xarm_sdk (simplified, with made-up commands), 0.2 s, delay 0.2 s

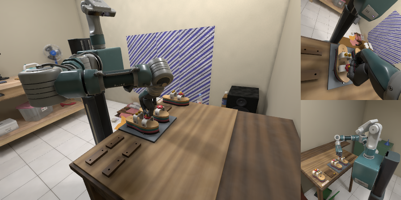R 427 -184 93, 1 0 -100, -79 61 0, 0, tips 18 39 104, 19 53 105, 6 43 74, -10 41 66, -21 40 59. Base. Camera 698 -644 390, -44 81 -39, 89 45 -9
arm.set_servo_cartesian([426.8, -184.4, 92.8, -179.7, 0.5, -127.4])
arm.set_gripper_position(0)
arm.move_thumb(17.7, 39.2, 103.6)
arm.move_index(19.3, 53.1, 105.1)
arm.move_middle(5.8, 43.3, 73.8)
arm.move_ring(-9.7, 40.7, 65.8)
arm.move_little(-20.9, 39.5, 59.0)
base.move(0.0, 0.0, 0.0)

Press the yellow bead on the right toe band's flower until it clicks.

arm.set_servo_cartesian([425.5, -184.7, 72.1, -179.8, 0.4, -127.4])
arm.move_thumb(18.0, 37.9, 106.4)
arm.move_index(17.6, 58.0, 109.6)
arm.move_middle(5.5, 43.4, 74.0)
arm.move_ring(-9.8, 40.8, 66.0)
arm.move_little(-20.6, 39.5, 59.1)
base.move(-0.1, 0.0, 0.0)
